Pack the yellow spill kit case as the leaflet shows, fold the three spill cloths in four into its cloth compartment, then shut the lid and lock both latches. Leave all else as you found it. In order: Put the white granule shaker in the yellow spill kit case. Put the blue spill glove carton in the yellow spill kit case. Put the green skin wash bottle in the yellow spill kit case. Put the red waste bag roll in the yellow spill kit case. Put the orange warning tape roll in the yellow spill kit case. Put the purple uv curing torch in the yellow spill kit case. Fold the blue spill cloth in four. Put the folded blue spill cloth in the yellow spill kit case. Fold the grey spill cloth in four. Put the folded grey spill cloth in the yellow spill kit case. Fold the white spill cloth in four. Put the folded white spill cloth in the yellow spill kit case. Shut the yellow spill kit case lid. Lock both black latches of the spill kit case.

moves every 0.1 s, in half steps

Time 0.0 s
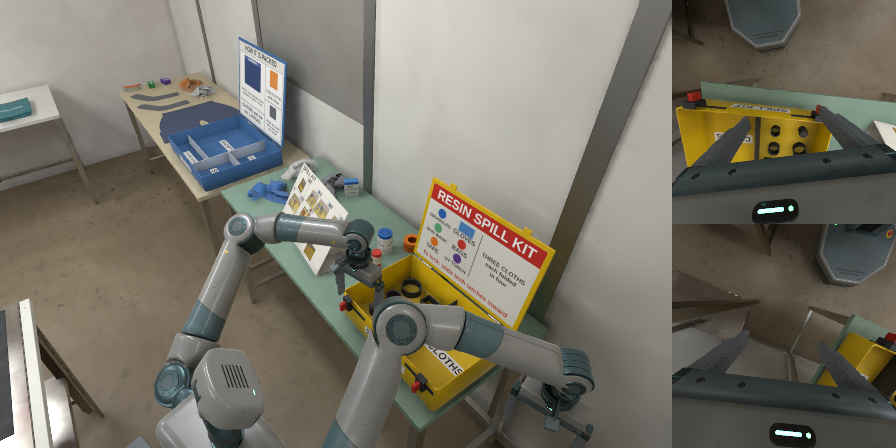C539 R606755367500600500425500566128e524671383 L508750465500600500425500566128e427696486

R498498499 L498498499
R498496499 L498496499
R498490499e506496502 L498488499e504494501
R499478497e504484501 L499478497e504484501
R499466497e504470501 L497466497e504470501
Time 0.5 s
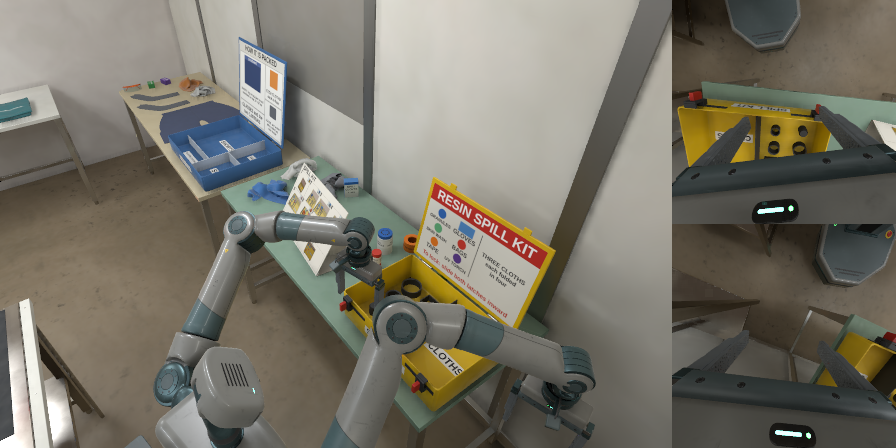C539 R606753367500600500425500566128e524670383 L509748465500600500425500566128e427695486

R497456497e506460502 L497456497e504460501
R496446499e503452503 L496446499e504450501
R498436499e503448503 L498436499e504444499
R498428499e502446501 L498430499e505442498
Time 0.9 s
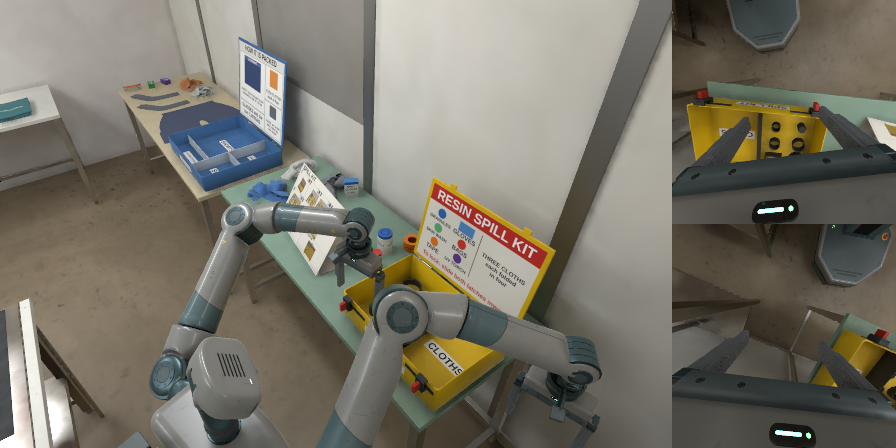C539 R606744367500600500425500566128e524662383 L508739465500600500425500566128e427687486

R498432499e504448501 L498432499e505444498
R499438497e504448501 L499438497e504446499
R499442497e506448502 L499442497e504448501
R499442497e506448502 L499444497e504446501
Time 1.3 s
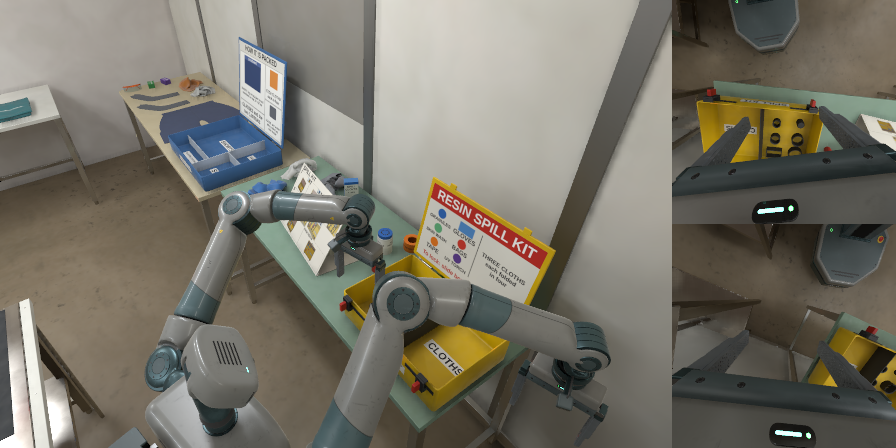C539 R606734367500600500425500566128e524652382 L508729465500600500425500566128e427677486

R498442499e504448501 L498442499e504446501
R496444499e503450503 L498444499e504448501
R496442499e503450503 L498442499e504448501
R496442499e503450503 L496442499e504448499
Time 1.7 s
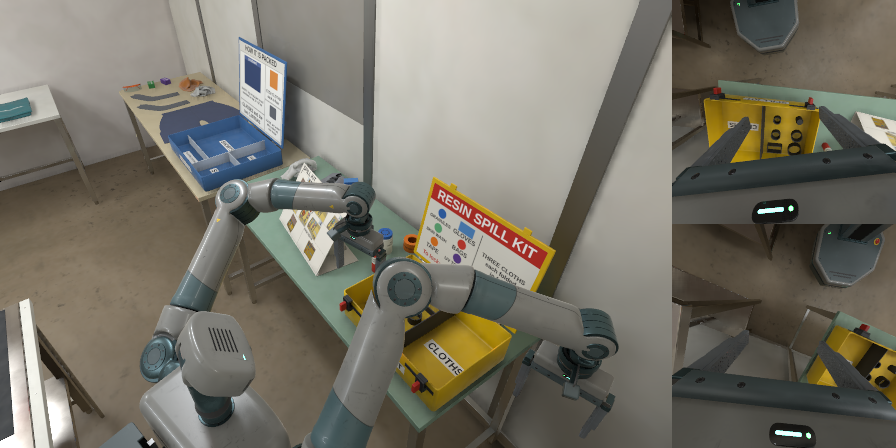C539 R606725367500600500425500566128e524643382 L508720465500600500425500566128e427668486

R498442499e506450502 L496444499e504448499
R498446499e506450502 L497446497e504450501
R499444497e506450502 L499444497e504450501
R499444497e506450502 L499442497e504448499
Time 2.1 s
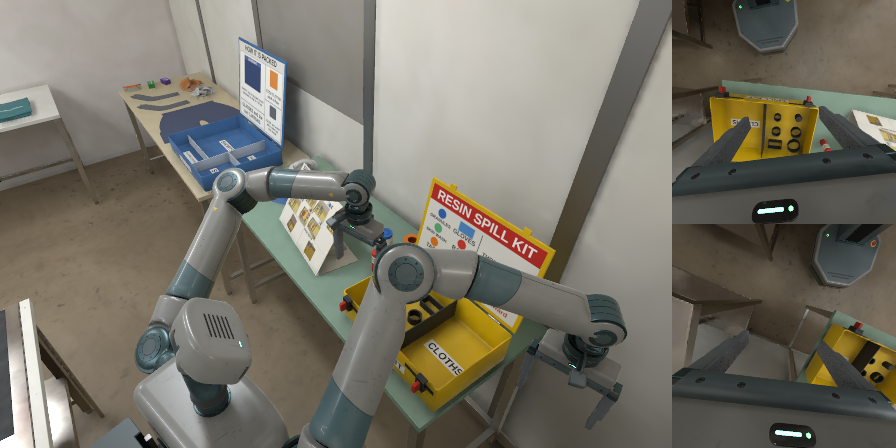C539 R606716367500600500425500566128e523634382 L508711465500600500425500566128e427659486

R499444497e506450502 L498444499e504450499
R498446499e506452502 L498446499e504450501
R498446499e505452504 L498446499e504452501
R498444499e505450504 L498444499e504450501
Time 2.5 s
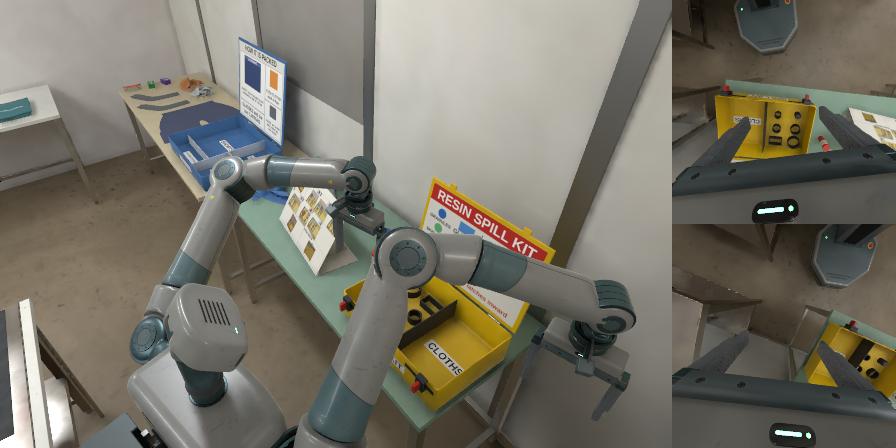C539 R606707367500600500425500566128e524625382 L508702465500600500425500566128e427650486

R496442499e505448504 L496444499e504448501
R497442497e506448502 L497442497e504446501
R497442497e504448501 L497442497e504446499
R499444497e506450502 L499444497e504448499
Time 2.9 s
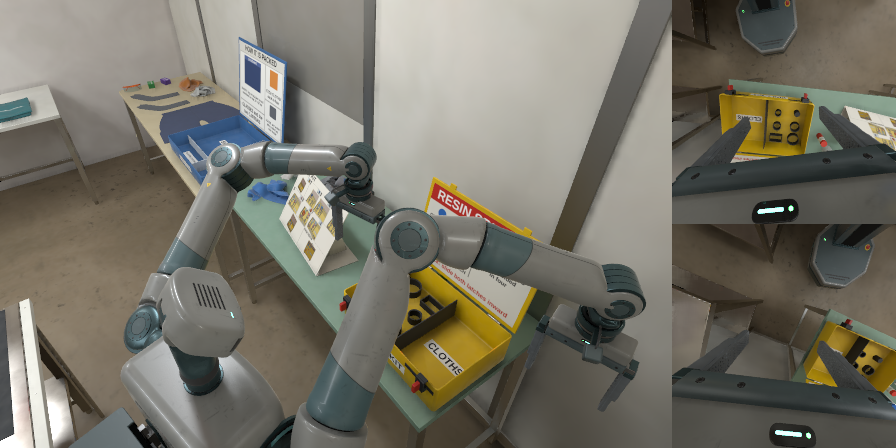C539 R606698367500600500425500566128e524616382 L508693465500600500425500566128e427641486

R498448499e506452502 L498448499e504450501
R498454499e507454505 L498456499e503454503
R498466499e507462505 L498466499e503464503
R496478499e507476505 L496478499
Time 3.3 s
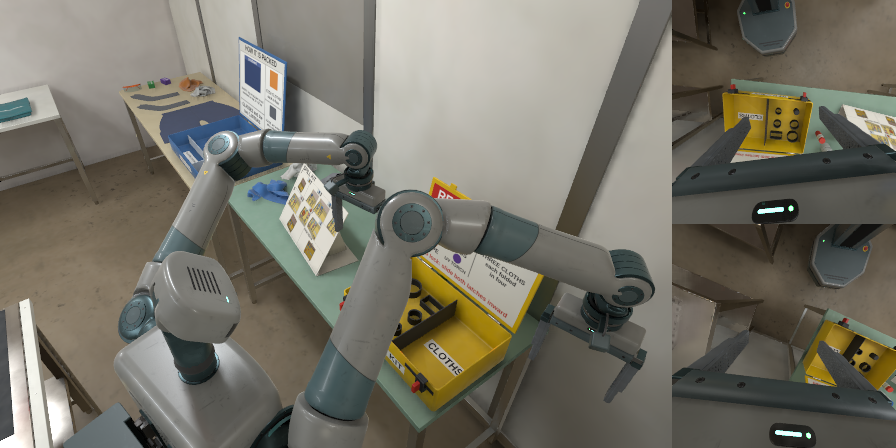C539 R606691367500600500425500566128e524607383 L508686465500600500425500566128e427632486

L497488497
hold
R499496497
hold
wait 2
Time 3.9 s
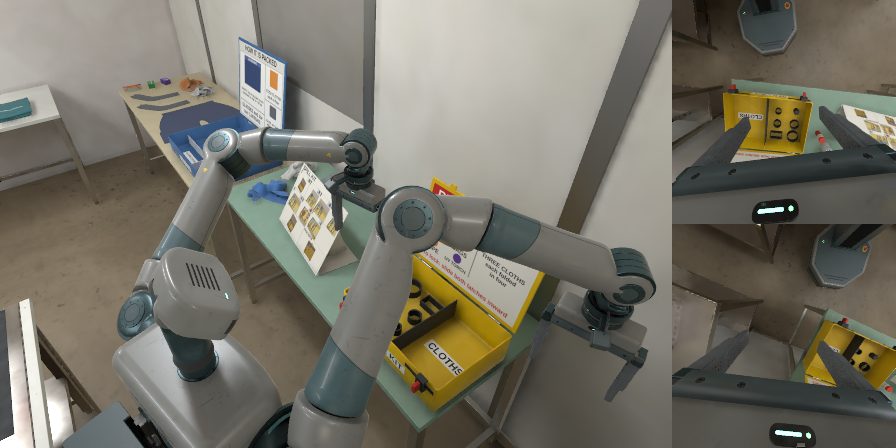C539 R606690367500600500425500566128e524605383 L508685465500600500425500566128e427631486

hold
B503503499
B508507496
B514514492
B521520488
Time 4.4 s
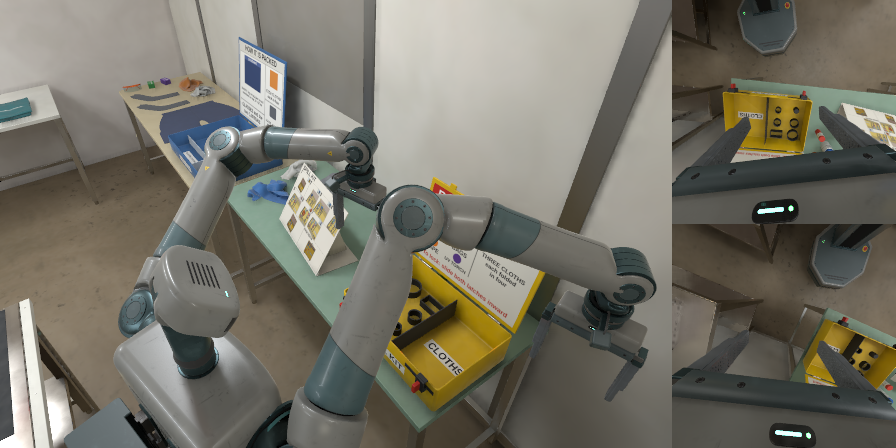C539 R606690367500600500426500567128e524606385 L510685467500600500426500567128e428631490

B527526485
B533531482
B538536480
B543540477
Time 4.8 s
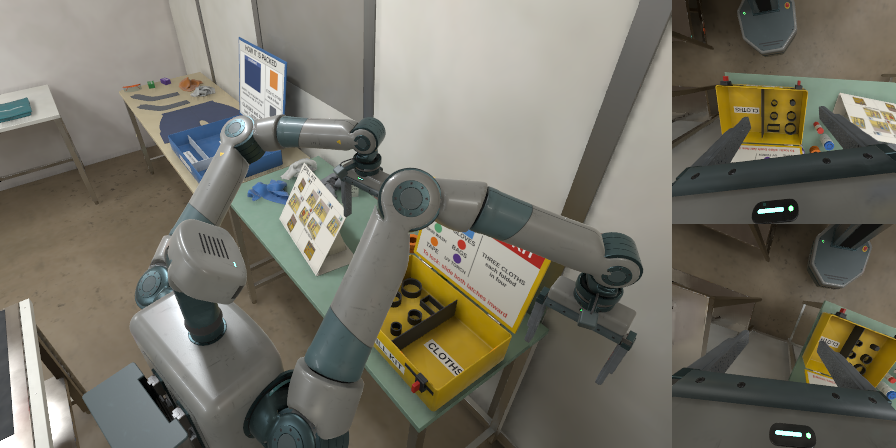C539 R607690377500600500429500570128e526606398 L515685482500600500429500570128e435631507

B547543475
B550545473
B552548472
R497498501 B554550471
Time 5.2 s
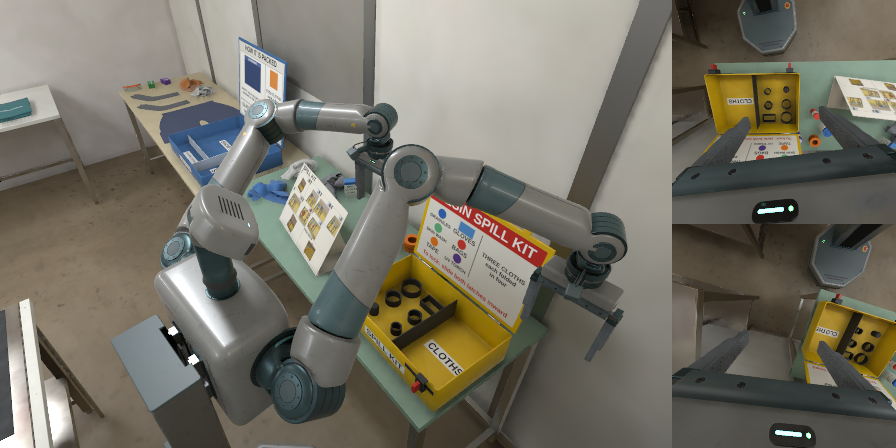C539 R609690391500600500435500576128e529606418 L525685502500600500434500575128e447631533

B555551471
B555550471
B554550471
B553549471
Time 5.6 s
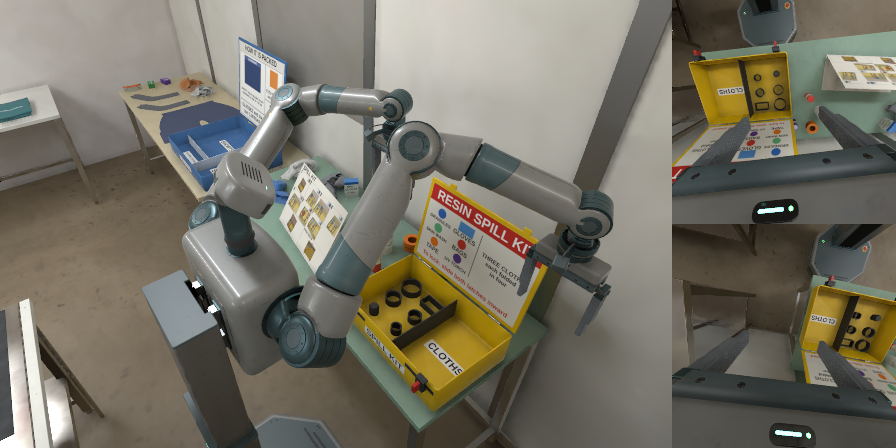C539 R611690407500600500441500581128e535606440 L537685524500600500441500581128e462631562

B551547473
B548543475
B543540477
B539536478
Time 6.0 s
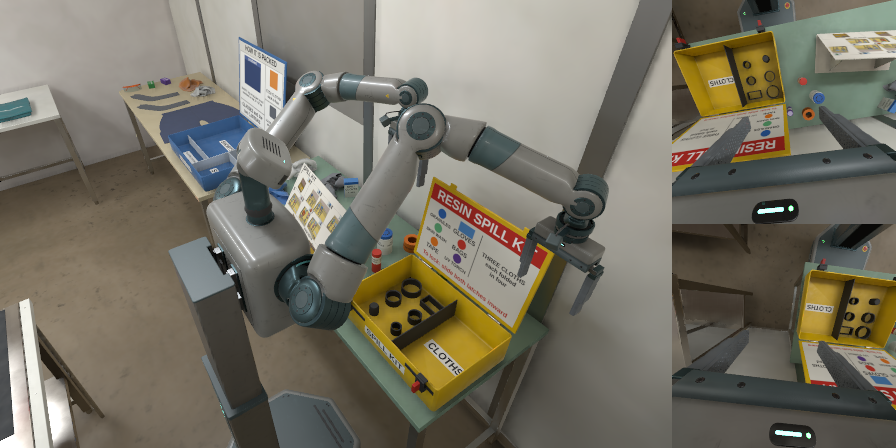C539 R616690420500600500447500585128e541605458 L550685542500600500447500585128e478631585

B534532481
B529527485
B522521488
B516515491
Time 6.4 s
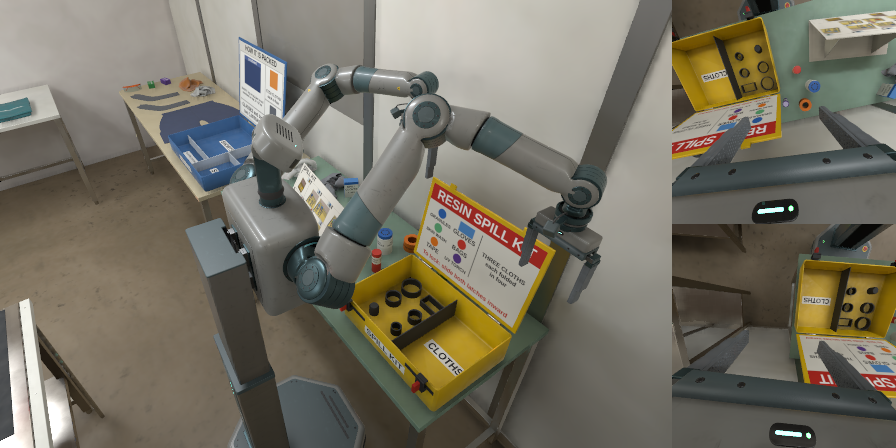C539 R618690428500600500451500587128e546605470 L559685553500600500451500587128e489631600

B509509494
hold
hold
L498496495
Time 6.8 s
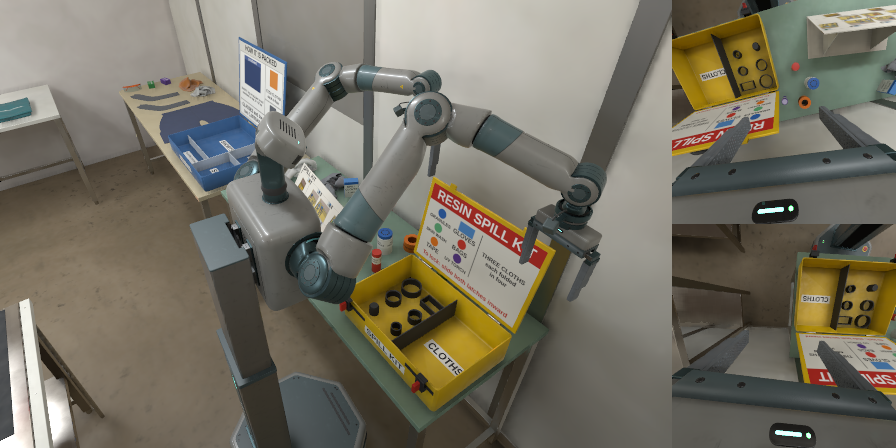C539 R619690429500600500452500588128e547605472 L560685555500600500452500588128e491631602

hold
hold
hold
hold
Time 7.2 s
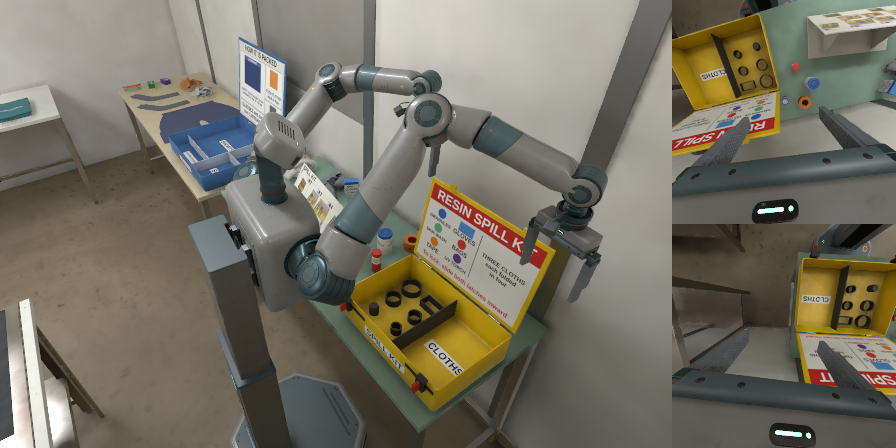C539 R619690429500600500452500588128e547606472 L561685555500600500452500588128e491631602

hold
hold
hold
hold
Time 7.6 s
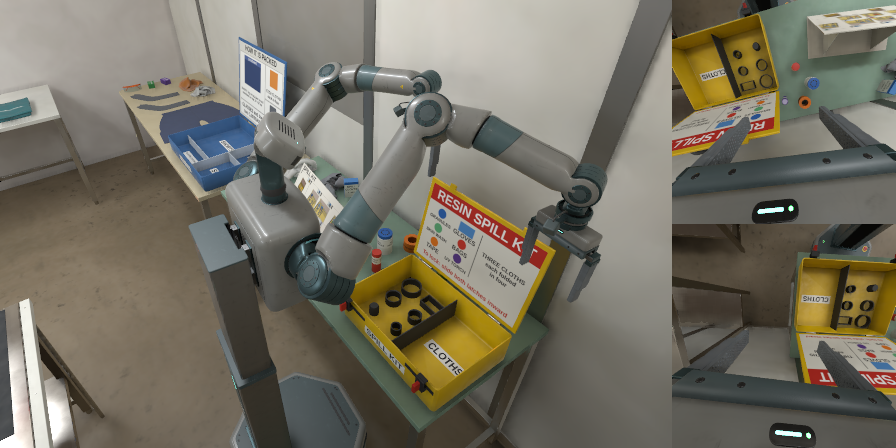C539 R619690429500600500452500588128e547605472 L561685554500600500452500588128e491631602

hold
L494506504500500500462
L489516509500498500500
L481532519
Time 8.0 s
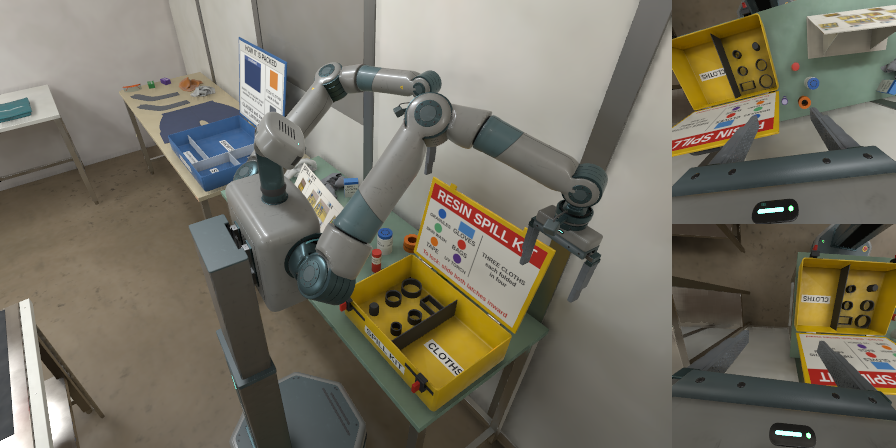C539 R619690429500600500452500588128e547605472 L560686555500600500452500588090e491631603

L472550531500496500500
L465568541500494500500
L459582551500492500500
L456590555500492500500e458548555
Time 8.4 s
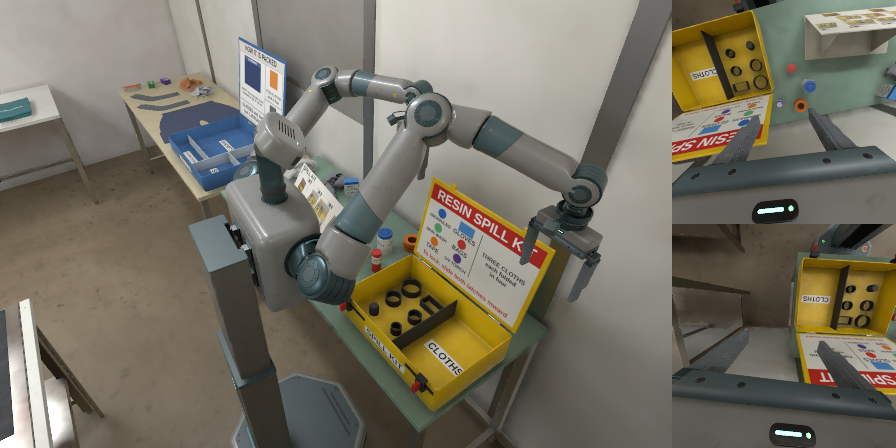C539 R619690429500600500452500588128e547605472 L556696561500600500449500586090e486637610

L453594556500492500500
L454594554500492500500
L457598551500492500500
L462600548
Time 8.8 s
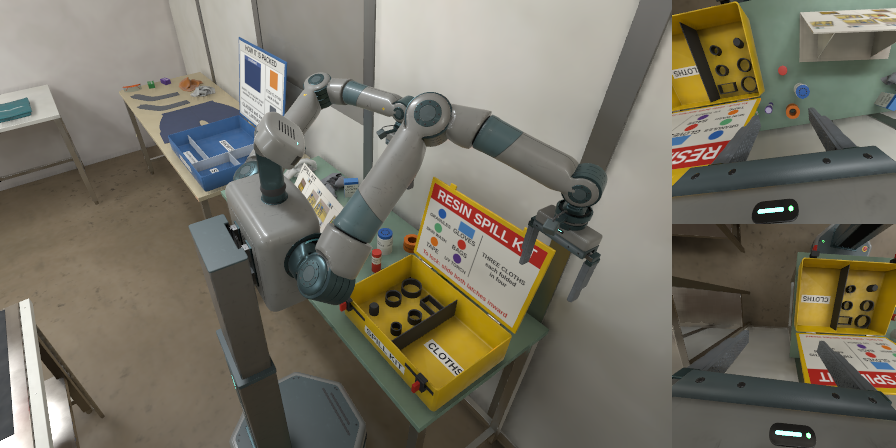C539 R619690429500600500452500588128e547606472 L549712570500600500445500584090e478645619

L468604544500496500500e470558536
L474606540
L479608535
L483612530
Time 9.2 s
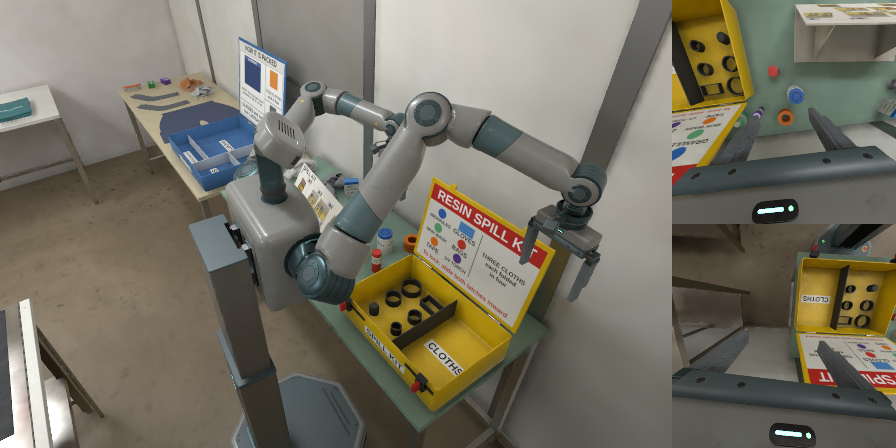C539 R619690429500600500452500588128e547605472 L544730577500600500444500583090e474655624

L486612529
L486612527e492562516
L486612529e494558513
L486612529
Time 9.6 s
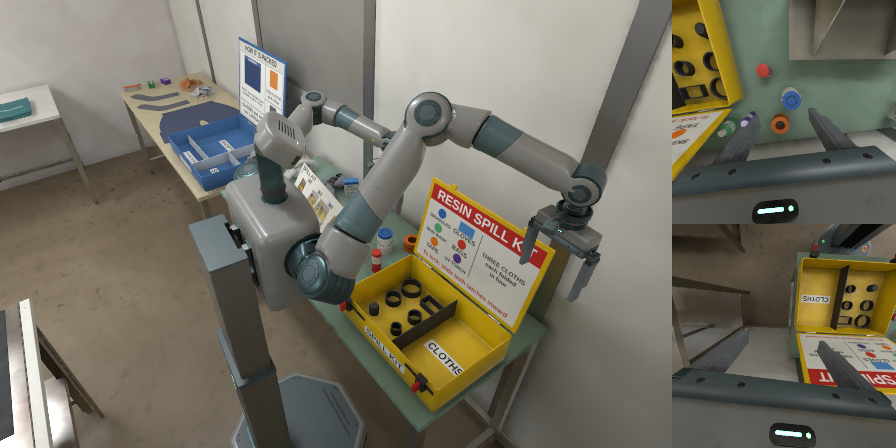C539 R619690429500600500452500588128e547605472 L542749582500600500444500583090e472665628

L486610527
L490600524
L490588522
L492566516
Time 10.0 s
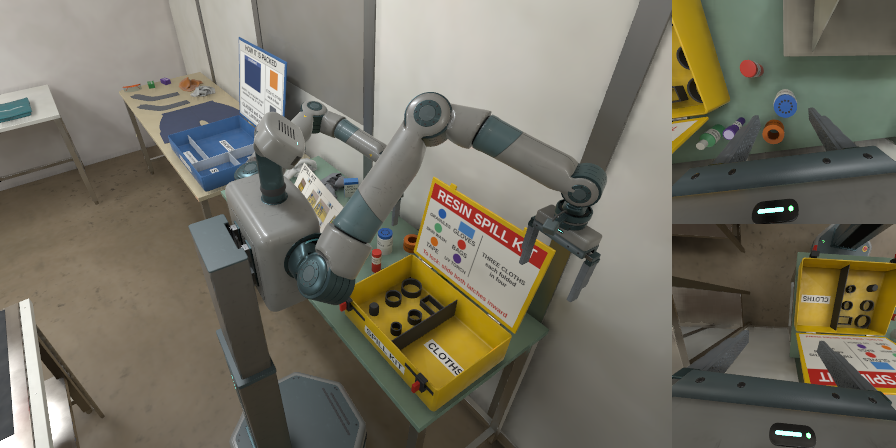C539 R619690429500600500452500588128e547606472 L540766587500600500444500583090e470675629

L494544511
L496522505
L498508499
hold
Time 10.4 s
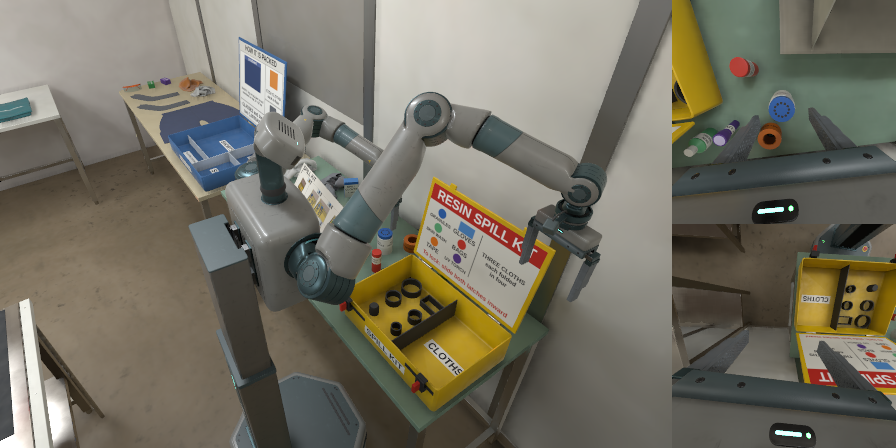C539 R619690429500600500452500588128e547606472 L540772589500600500444500583090e470678630

hold
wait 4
L497496497
hold
hold
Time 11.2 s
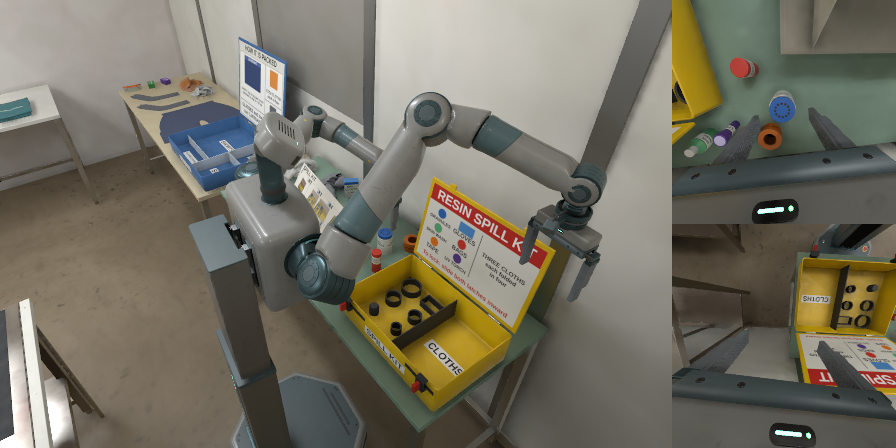C539 R619690429500600500452500588128e547606472 L540772588500600500444500583090e470678630

hold
L499502497
L499508497
L499522496
L499536496500498500500e515518494
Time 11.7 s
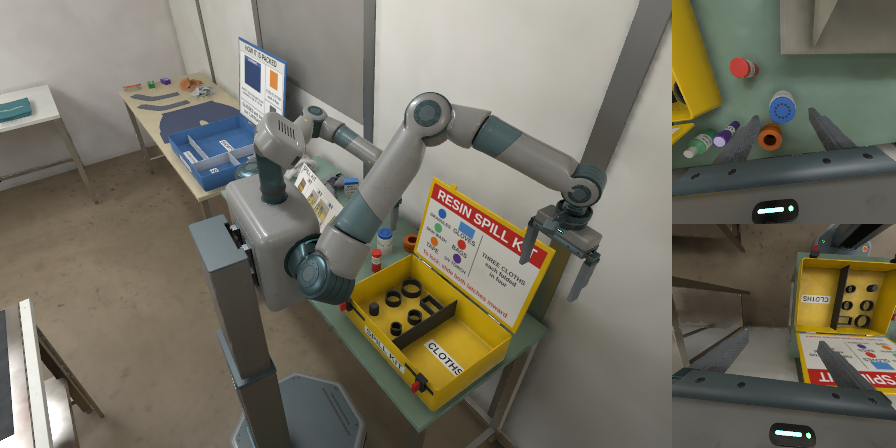C539 R619690429500600500452500588128e547606472 L540773588500600500444500583090e470679629

L501550496e517522493
L501560496
L501568496
L499570496
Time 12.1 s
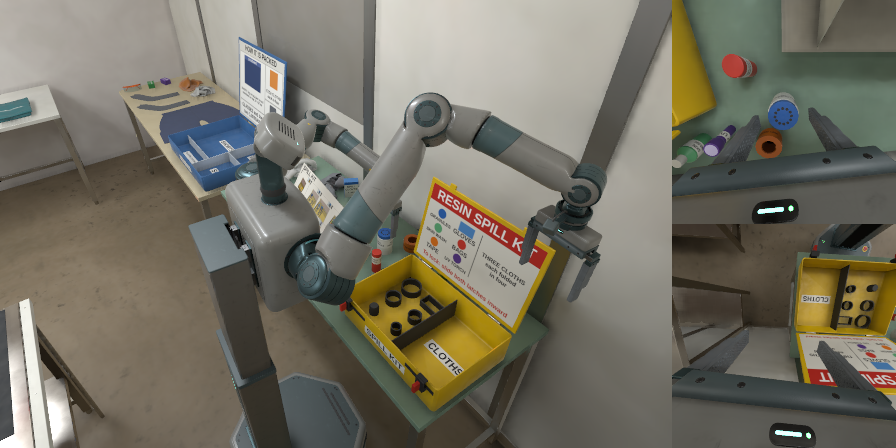C539 R619690429500600500452500588128e547606472 L540783588500600500443500582090e472683628

L499562497
L497554497
L498538499
L498524499
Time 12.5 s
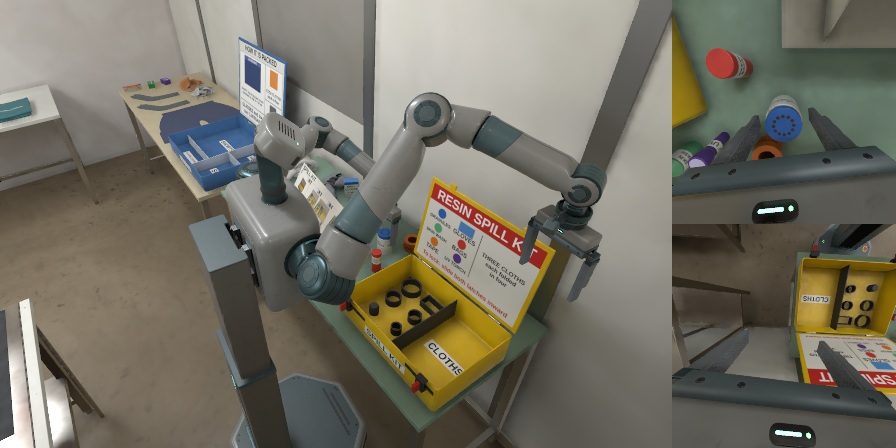C539 R619690429500600500452500588128e547606472 L540793588500600500443500582090e474689628

L499512497
hold
hold
hold
